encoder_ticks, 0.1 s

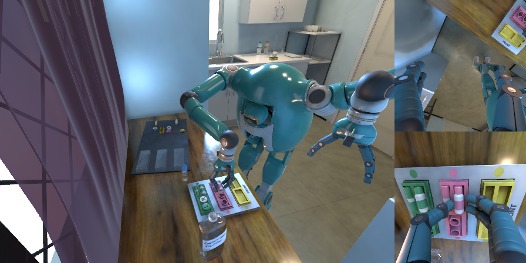R joints 101 23 -83 86 -103 82 113, 462 60 44, 9 -4 -99, -89 45 -10, 20, tips 0 -19 145, 12 18 146, -12 18 146. L joints 55 124 -24 120 -57 87 -61, 340 398 303, 0 0 -100, 0 -100 0, 126, tips 0 75 145, 12 -74 147, -12 -74 147. Torso joints 429. Base. Camera 935 433 689, -57 -63 -53, -73 68 -2
3196,2307,1104,3029,876,2976,3334,20,0,-19,145,12,18,146,-12,18,146,2677,3457,1778,3416,1395,3034,1349,126,0,75,145,12,-74,147,-12,-74,147,429,0,0,2048

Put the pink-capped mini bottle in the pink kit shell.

3210,2328,1116,3056,890,2989,3317,22,0,-21,146,12,19,146,-12,18,147,2677,3457,1778,3417,1395,3034,1350,126,0,75,145,12,-74,147,-12,-74,147,430,0,0,2048
